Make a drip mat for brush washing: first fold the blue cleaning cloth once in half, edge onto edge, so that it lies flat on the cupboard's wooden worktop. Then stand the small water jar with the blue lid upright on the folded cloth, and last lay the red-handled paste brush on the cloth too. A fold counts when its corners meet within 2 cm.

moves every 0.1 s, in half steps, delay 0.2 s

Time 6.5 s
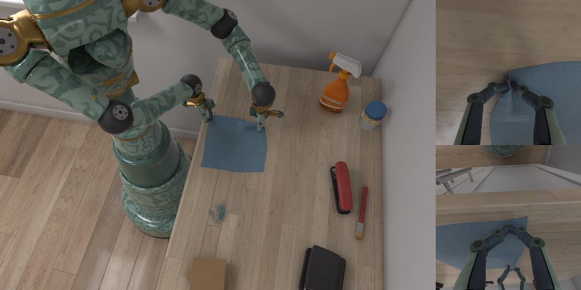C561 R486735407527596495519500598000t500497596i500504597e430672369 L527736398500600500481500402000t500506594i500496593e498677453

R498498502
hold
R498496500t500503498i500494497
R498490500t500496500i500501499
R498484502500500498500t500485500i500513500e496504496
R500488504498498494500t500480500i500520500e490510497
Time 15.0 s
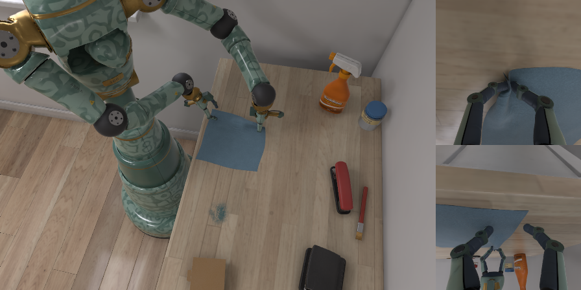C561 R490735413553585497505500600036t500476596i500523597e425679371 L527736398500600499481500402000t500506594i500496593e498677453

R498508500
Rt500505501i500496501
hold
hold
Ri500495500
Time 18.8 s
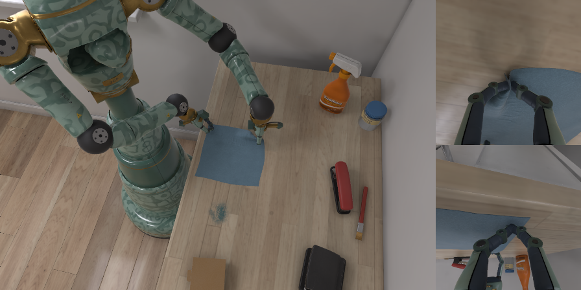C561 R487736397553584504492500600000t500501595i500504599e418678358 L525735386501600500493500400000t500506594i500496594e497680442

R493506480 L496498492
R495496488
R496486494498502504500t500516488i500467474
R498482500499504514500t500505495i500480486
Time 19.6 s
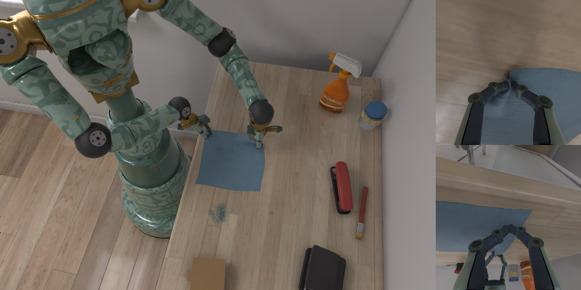C561 R486733391542591503494499600000t500494595i500504597e419673354 L524735383500600500496500400000t500506594i500496594e496681439

R498494502501510526500t500495500i500508500
R500494504501510526500t500499500
R500496504500510528500
R500496504498510528500
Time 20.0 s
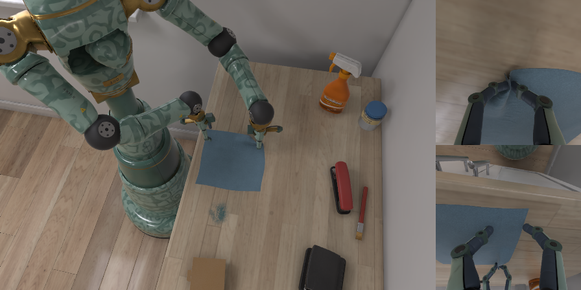C561 R486732392523597501502499600036t500476596i500523597e425671358 L524735383500600500496500400000t500506594i500496594e496681439

R500496502499508524500
R498496502501506514500
hold
hold
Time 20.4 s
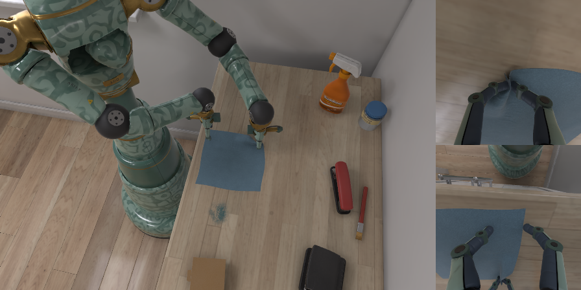C561 R486732393504600500508500600036t500476596i500523597e431669364 L524735383500600500496500400000t500506594i500496594e496681439

hold
R498508504498502500500
R498518508498508504500
R498514508500508504500
hold
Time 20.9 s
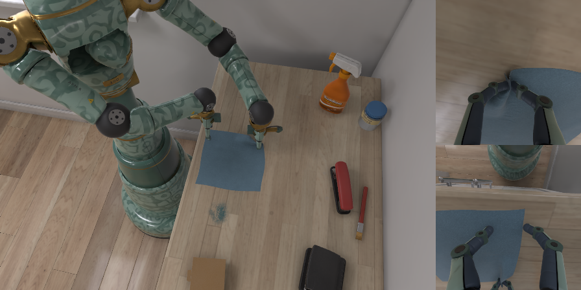C561 R486732393503600500510500600036t500476596i500523597e431669366 L524735383500600500496500400000t500506594i500496594e496681439

R496500500
R496500500
hold
R498500502t500502500i500497500
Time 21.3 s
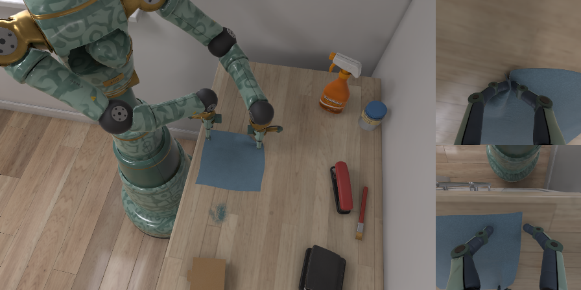C561 R486734394501600499513500599036t500476596i500523597e432670368 L524735383500600500496500400000t500506594i500496594e496681439

Rt500505500i500494500
hold
Rt500505500i500494500
R496500500t500505500i500494500
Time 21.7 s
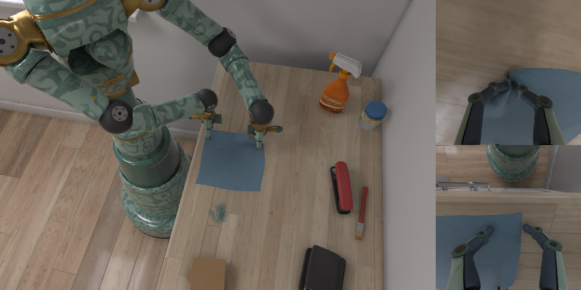C561 R486735394501600499513500599032t500478596i500521597e432670368 L524735383500600500496500400000t500506594i500496594e496681439

Rt500505500i500494500
Rt500505500i500494500
Rt500505500i500494500
Rt500505500i500494500
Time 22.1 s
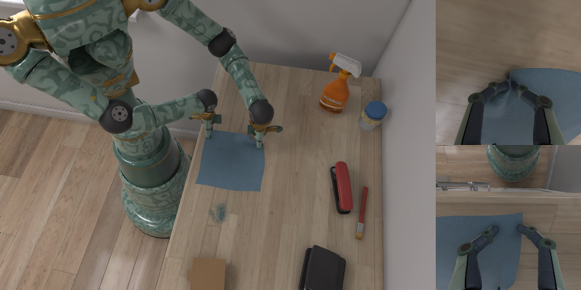C561 R486735394501600499513500599019t500484596i500514597e432670368 L524735383500600500496500400000t500506594i500496594e496681439

Rt500505500i500494499
Rt500505500i500494499
Rt500505500i500494500
Rt500505500i500495500
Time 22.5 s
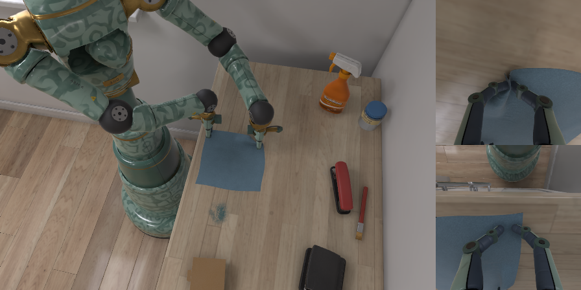C561 R486735394501600499513500599006t500490596i500508597e432670368 L524735383500600500496500400000t500506594i500496594e496681439

Rt500505500
Rt500506498i500492496
Rt500511494i500484491
Rt500505497i500491496
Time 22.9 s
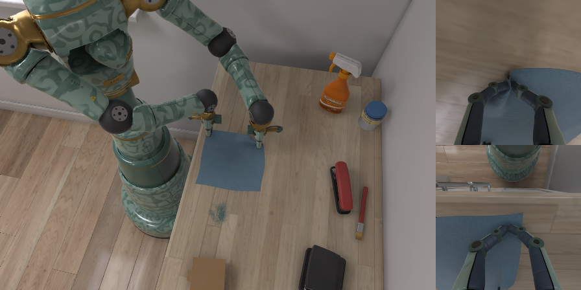C561 R486735394501600499513500599000t500495597i500504598e432670368 L524735383500600500496500400000t500506594i500496594e496681439

hold
R498494502
R498490502502500502500t500505498
R498490502t500501499i500496498
Rt500491500i500508500
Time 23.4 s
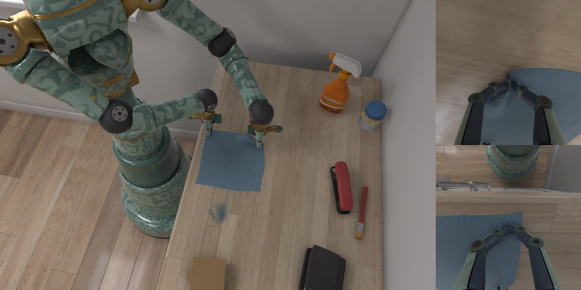C561 R486735394501600500513500599000t500496596i500503597e432670368 L524735383500600500496500400000t500506594i500496594e496681439

Rt500482500i500519500
Rt500482500i500520500
hold
hold
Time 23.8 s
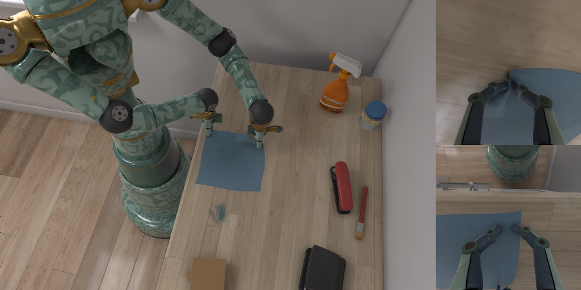C561 R486734394500600500513500599017t500484597i500512597e432670368 L524735383500600500496500400000t500506594i500496594e496681439

Rt500499500
R496498500
hold
hold
R496504500
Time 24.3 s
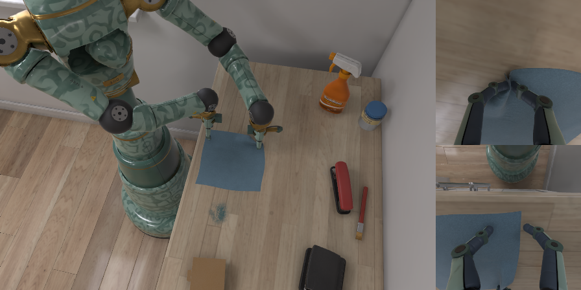C561 R486734394500600500513500599036t500476597i500523597e432670368 L524735383500600500496500400000t500506594i500496594e496681439

R496510500
R498510502498500500500
R498508500
R496506500
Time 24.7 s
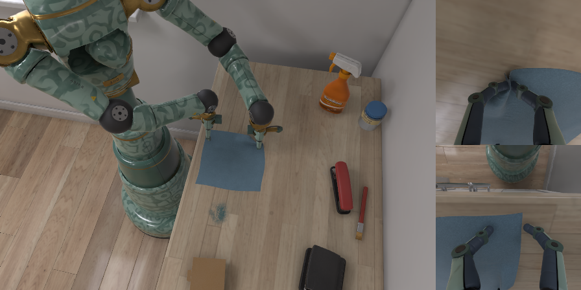C561 R486735394500600500513500599036t500476597i500523597e432670369 L524735383500600500496500400000t500506594i500496594e496681439

R496504500
hold
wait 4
R496504498502500500500
Rt500505500i500495500
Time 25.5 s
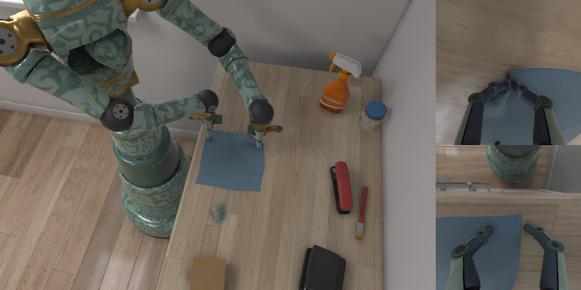C561 R486736394500600500513500599036t500476596i500523597e432670370 L524735383500600500496500400000t500506594i500496594e496681439

R496504500502500498500
R496504500t500505500
Rt500505500i500495500
Rt500505500i500495500
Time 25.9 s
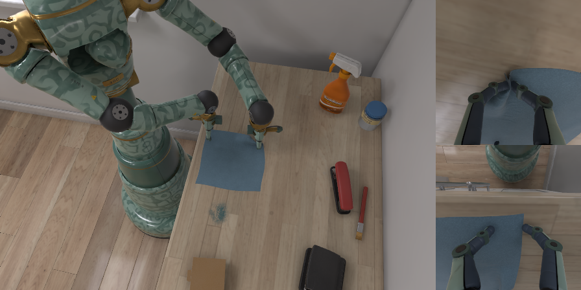C561 R486736394500600501513499599031t500478596i500521597e432670370 L524735383500600500496500400000t500506594i500496594e496681439

Ri500495500
Rt500504500i500495500
Rt500504500i500495500
Rt500504500i500495500
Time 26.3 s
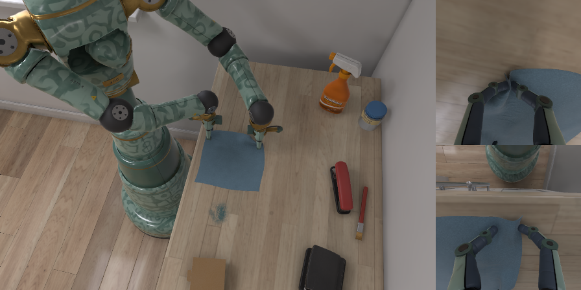C561 R486736394500600501513499599023t500482596i500516597e432670369 L524735383500600500496500400000t500506594i500496594e496681439

Rt500504500i500495500
Ri500495500
Rt500503501i500495500
Rt500498501
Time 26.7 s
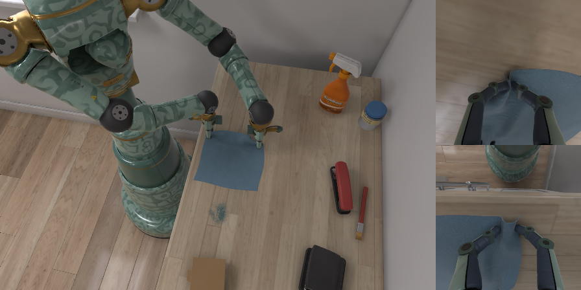C561 R486736394500600501513499599014t500487596i500512597e432671369 L524735383500600500496500400000t500506594i500496594e496681439

Rt500503500i500494498
Rt500511495i500483491
Rt500518491i500476483
Rt500517491i500478484
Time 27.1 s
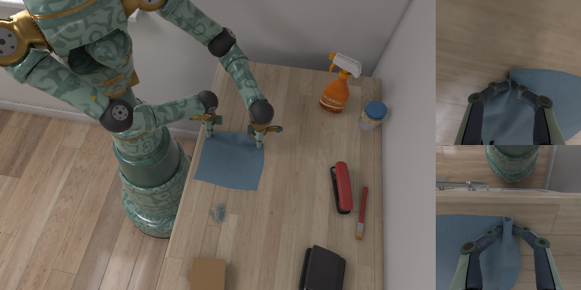C561 R486736394500600501513499599006t500489595i500506596e432671369 L524735383500600500496500400000t500506594i500496594e496681439

Ri500479485
Rt500515492
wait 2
R494484492500502500500 L496482492498504498500
R491466483500504500500 L495464482498510496500
R488452471500506500500 L492454471498516496500
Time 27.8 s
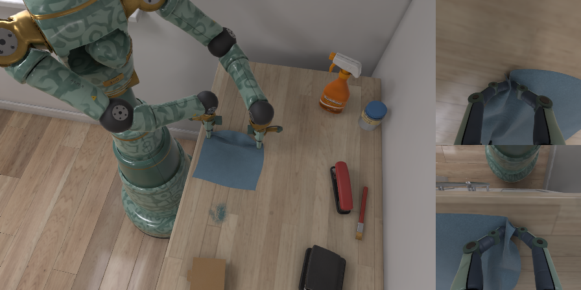C561 R486736394500600501513499599000t500493594i500503594e432671369 L524735383500600500496500400000t500506594i500496594e496681439

R486450461500506500500 L490450461500518496500
R484454455500506500500 L489456453500518496500
R485460451500506500500 L487464449498518494500
R485470453500506502500 L487472453498516494500
